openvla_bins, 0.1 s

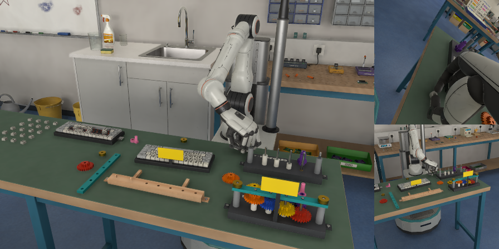R 228 112 1336, 3 92 40, 89 15 -42, 0, tips 24 50 155, 26 80 157, 9 63 90, -14 59 81, -31 59 73. Base. Camera 1513, 0 -91 -41

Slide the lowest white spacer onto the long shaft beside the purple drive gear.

129 122 124 128 129 128 0 128 128 128 128 128 128 128 129 127 128 128 128 128 128 128 128 128 128
